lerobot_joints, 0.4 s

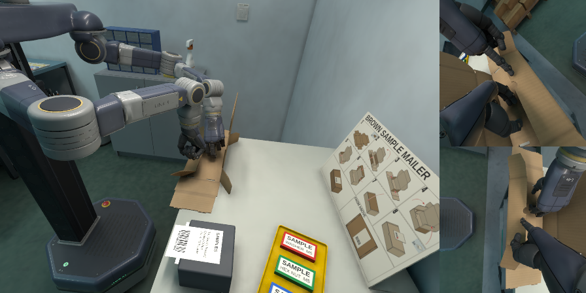R joints 22 86 -92 75 87 -87 1, 474 -104 875, -38 -47 -80, 48 63 -60, 0, tips 31 83 87, 32 148 90, 5 40 64, -10 38 59, -21 38 54. L joints 21 77 -89 62 91 -63 -54, 571 55 822, 16 24 -96, -2 97 24, 35, tips 15 -21 125, 23 -69 124, 6 -73 126, -10 -40 66, -22 -39 60. Torso joints 518. Base. Camera 625 -649 1319, -3 83 -56, 99 8 6
{"right_j1.pos": 21.7, "right_j2.pos": 86.1, "right_j3.pos": -91.8, "right_j4.pos": 74.8, "right_j5.pos": 87.5, "right_j6.pos": -87.5, "right_j7.pos": 1.0, "right_grip.pos": 0, "right_thumb_x.pos": 31.2, "right_thumb_y.pos": 83.1, "right_thumb_z.pos": 87.5, "right_index_x.pos": 31.9, "right_index_y.pos": 148.3, "right_index_z.pos": 90.2, "right_middle_x.pos": 5.3, "right_middle_y.pos": 40.1, "right_middle_z.pos": 63.9, "right_ring_x.pos": -9.7, "right_ring_y.pos": 37.5, "right_ring_z.pos": 58.9, "right_little_x.pos": -21.1, "right_little_y.pos": 37.7, "right_little_z.pos": 54.4, "left_j1.pos": 20.7, "left_j2.pos": 77.0, "left_j3.pos": -89.2, "left_j4.pos": 62.3, "left_j5.pos": 91.2, "left_j6.pos": -63.4, "left_j7.pos": -54.4, "left_grip.pos": 36, "left_thumb_x.pos": 14.6, "left_thumb_y.pos": -21.0, "left_thumb_z.pos": 124.7, "left_index_x.pos": 23.0, "left_index_y.pos": -68.5, "left_index_z.pos": 123.9, "left_middle_x.pos": 6.0, "left_middle_y.pos": -73.0, "left_middle_z.pos": 126.0, "left_ring_x.pos": -9.8, "left_ring_y.pos": -40.1, "left_ring_z.pos": 66.4, "left_little_x.pos": -21.7, "left_little_y.pos": -39.2, "left_little_z.pos": 59.7, "t1.pos": 518.1, "forward.pos": 0.0, "left.pos": 0.0, "turn_left.pos": 0.0}

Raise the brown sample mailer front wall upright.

{"right_j1.pos": 19.5, "right_j2.pos": 85.3, "right_j3.pos": -94.1, "right_j4.pos": 70.8, "right_j5.pos": 87.0, "right_j6.pos": -87.5, "right_j7.pos": 0.4, "right_grip.pos": 0, "right_thumb_x.pos": 31.6, "right_thumb_y.pos": 83.3, "right_thumb_z.pos": 87.7, "right_index_x.pos": 18.5, "right_index_y.pos": 150.4, "right_index_z.pos": 86.0, "right_middle_x.pos": 5.3, "right_middle_y.pos": 40.1, "right_middle_z.pos": 63.8, "right_ring_x.pos": -9.8, "right_ring_y.pos": 37.6, "right_ring_z.pos": 58.8, "right_little_x.pos": -21.3, "right_little_y.pos": 37.7, "right_little_z.pos": 54.4, "left_j1.pos": 19.3, "left_j2.pos": 75.4, "left_j3.pos": -90.8, "left_j4.pos": 59.8, "left_j5.pos": 90.2, "left_j6.pos": -62.8, "left_j7.pos": -55.0, "left_grip.pos": 55, "left_thumb_x.pos": 14.6, "left_thumb_y.pos": -21.2, "left_thumb_z.pos": 123.8, "left_index_x.pos": 27.2, "left_index_y.pos": -104.4, "left_index_z.pos": 123.5, "left_middle_x.pos": 7.0, "left_middle_y.pos": -72.9, "left_middle_z.pos": 127.1, "left_ring_x.pos": -9.8, "left_ring_y.pos": -40.0, "left_ring_z.pos": 66.4, "left_little_x.pos": -21.5, "left_little_y.pos": -39.2, "left_little_z.pos": 59.8, "t1.pos": 518.6, "forward.pos": 0.0, "left.pos": 0.0, "turn_left.pos": 0.0}
